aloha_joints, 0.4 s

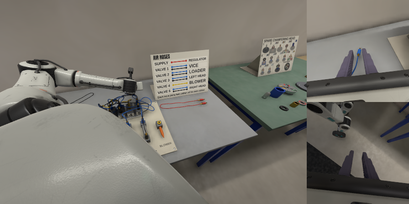R joints 103 107 -86 109 113 -105 99, 270 -462 195, 0 34 -94, 100 0 0, 27. L joints 13 85 -38 119 19 -78 -76, 437 573 70, 45 65 -61, 82 -57 0, 27. Torso joints 340. Base. Head 45 45. Camera 127 57 511, 50 50 -71, 71 -71 0
[0.234, 1.478, -0.657, 2.077, 0.336, -1.368, -1.325, 0.21, 1.806, 1.860, -1.503, 1.909, 1.964, -1.832, 1.721, 0.21, 0.340, 0.000, 0.000, 0.000, 0.785, 0.787]

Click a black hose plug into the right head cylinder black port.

[0.234, 1.476, -0.658, 2.078, 0.334, -1.369, -1.324, 0.21, 1.806, 1.860, -1.503, 1.909, 1.964, -1.832, 1.721, 0.21, 0.340, 0.000, 0.000, 0.000, 0.785, 0.787]
